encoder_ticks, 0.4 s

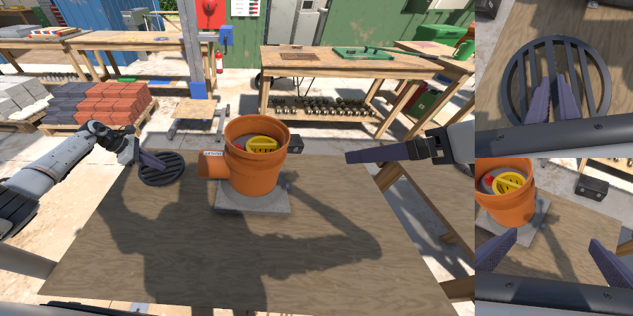R joints 53 64 -21 135 -103 95 36, 444 -245 371, 60 22 -77, 35 -94 0, 128. L joints 49 46 -39 47 -90 75 -77, 589 400 69, 27 -48 -84, -87 -48 0, 13. Torso joints 400. Base. Camera 150 12 611, 70 10 -71, 14 -99 0
2649,2776,1812,3588,880,3126,2458,128,2603,2567,1609,2577,1020,2898,1168,13,400,0,0,2048

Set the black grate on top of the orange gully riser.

2649,2776,1813,3587,882,3127,2457,128,2608,2576,1609,2596,1021,2907,1181,0,400,0,0,2048
